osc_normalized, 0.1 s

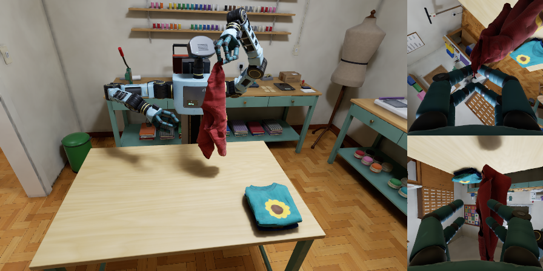R 468 -170 271, 46 80 -38, -87 50 0, 40, tips 19 -28 131, 19 28 131, -19 28 131, -19 -28 131. L 527 47 593, 71 -34 -62, -25 70 -67, 0, tips 19 9 128, 19 -6 128, -19 -5 128, -19 5 128. Base. Camera 1391 -154 788, -84 13 -53, 13 99 4

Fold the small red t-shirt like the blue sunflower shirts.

[0.000, 0.000, 0.000, 0.000, 0.000, 0.000, 0.29, 0.000, 0.000, 0.000, 0.000, 0.000, 0.000, 0.000, 0.000, 0.000, 0.000, 0.000, 0.000, -0.002, -0.001, 0.003, 0.084, -0.025, -0.080, 1.00, 0.000, 0.000, 0.000, 0.000, 0.000, 0.000, 0.000, 0.000, 0.000, 0.000, 0.000, 0.000, 0.000, 0.000, 0.000]
